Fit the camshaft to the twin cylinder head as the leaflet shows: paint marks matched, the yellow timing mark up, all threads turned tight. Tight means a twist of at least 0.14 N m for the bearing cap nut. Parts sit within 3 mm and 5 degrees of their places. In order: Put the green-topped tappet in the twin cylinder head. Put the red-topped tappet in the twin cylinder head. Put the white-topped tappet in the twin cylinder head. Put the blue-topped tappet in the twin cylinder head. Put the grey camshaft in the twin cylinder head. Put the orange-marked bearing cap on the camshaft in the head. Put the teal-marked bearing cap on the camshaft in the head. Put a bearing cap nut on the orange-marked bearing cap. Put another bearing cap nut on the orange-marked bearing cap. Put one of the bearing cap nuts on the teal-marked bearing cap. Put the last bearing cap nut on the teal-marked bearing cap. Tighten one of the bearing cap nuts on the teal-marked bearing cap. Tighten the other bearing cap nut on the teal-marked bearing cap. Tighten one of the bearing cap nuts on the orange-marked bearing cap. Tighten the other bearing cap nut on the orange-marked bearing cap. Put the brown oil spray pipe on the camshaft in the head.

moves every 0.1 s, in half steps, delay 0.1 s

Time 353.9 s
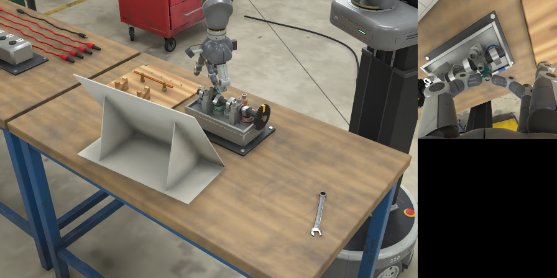C536 R502721628500600500465499594019t500477658i530612668m500519660r470602673e558572645

Ri500509492r500517488
Ri500508493r500511492
Ri500507494r500506495
hold
hold
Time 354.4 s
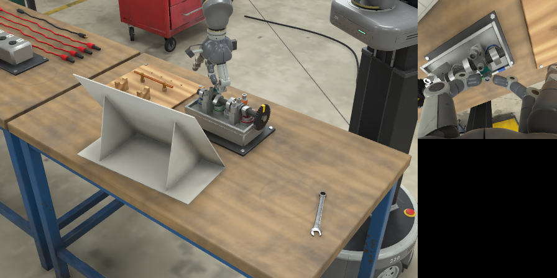C536 R502721628499600500465499594021t500477658i530624658m500521660r470623658e558572645

R500480500r500504496
R500458500r500505496
R502452501
R502462501
R498480499r500501499
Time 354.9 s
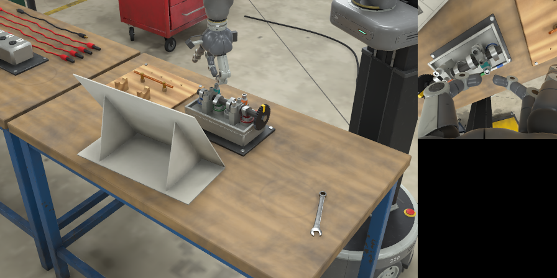C536 R502712628499600500465499594021t500477658i530625657m500521660r470624657e562568646

R498494499
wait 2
Rt500497503m500503503
Rt500484514m500517514
Rt500459522m500542521
Rt500445517m500556515
